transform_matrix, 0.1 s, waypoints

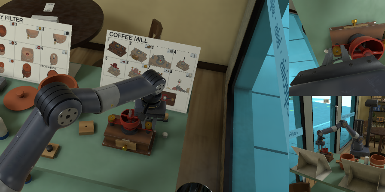R 395 -499 114, 0 1 -100, 15 99 1, 27. Base. Camera -310 -381 995, 70 -9 -71, -9 -100 4
matrix: -0.988 0.154 -0.004 0.395 0.154 0.988 0.006 -0.499 0.005 0.005 -1.000 0.114; gripper: 0.027
base: 0.000 0.000 0.000

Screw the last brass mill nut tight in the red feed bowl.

matrix: -0.913 0.408 0.000 0.396 0.408 0.913 0.005 -0.499 0.002 0.005 -1.000 0.114; gripper: 0.015
